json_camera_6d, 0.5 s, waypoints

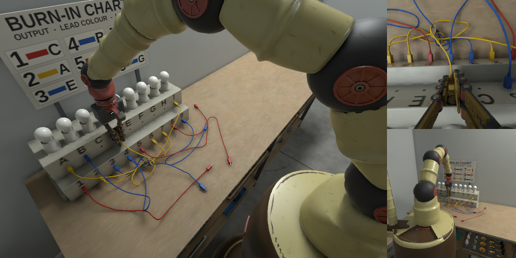R -290 38 760, -4 71 71, -66 51 -55, 12. Base. Camera 688, 2 -71 -70
{"arm": {"position": [-0.290, 0.038, 0.760], "rotation": [0.748, 0.488, -0.449, -0.662, 0.512, -0.547], "gripper": 0.012}, "base": [0.000, 0.000, 0.000]}

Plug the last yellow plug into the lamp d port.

{"arm": {"position": [-0.289, 0.039, 0.758], "rotation": [0.748, 0.487, -0.451, -0.663, 0.512, -0.547], "gripper": 0.025}, "base": [0.000, 0.000, 0.000]}
